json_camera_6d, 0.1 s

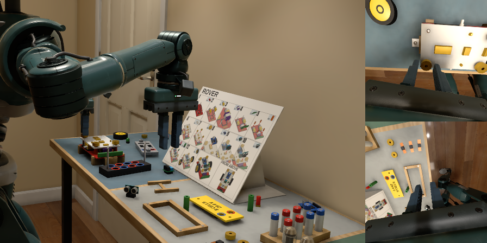R -29 46 1012, -5 98 21, -82 7 -56, 19. L -352 34 1671, -5 98 20, 34 20 -92, 32. Base. Camera 471, 5 -98 -20
{"right": {"position": [-0.029, 0.046, 1.012], "rotation": [0.564, 0.198, -0.801, -0.824, 0.074, -0.562], "gripper": 0.019}, "left": {"position": [-0.352, 0.034, 1.671], "rotation": [0.940, -0.019, 0.340, 0.336, 0.201, -0.920], "gripper": 0.032}, "base": [0.000, 0.000, 0.000]}

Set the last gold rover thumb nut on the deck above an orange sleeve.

{"right": {"position": [-0.029, 0.046, 1.011], "rotation": [0.564, 0.198, -0.801, -0.824, 0.075, -0.562], "gripper": 0.019}, "left": {"position": [-0.351, 0.020, 1.668], "rotation": [0.941, -0.018, 0.339, 0.336, 0.201, -0.920], "gripper": 0.032}, "base": [0.000, 0.000, 0.000]}
